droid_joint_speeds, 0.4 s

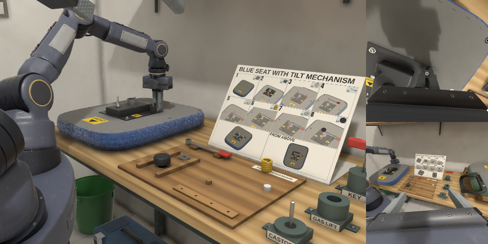R joints 28 -22 -22 100 44 95 79, 284 -345 415, 62 67 -41, 75 -66 5, 110. L joints 50 38 28 67 -36 71 32, 474 541 89, 0 0 -100, 77 -63 0, 7. Torso joints 428. Base. Camera 248 -724 391, 24 93 -28, 97 -25 0

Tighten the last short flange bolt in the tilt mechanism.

[0.00, 0.00, 0.00, 0.00, 0.00, 0.00, 0.00, 0.00, 0.15, 0.07, 0.33, 0.00, -0.24, 0.10, -1.71, 0.84, -0.002, 0.000, 0.000, 0.000]
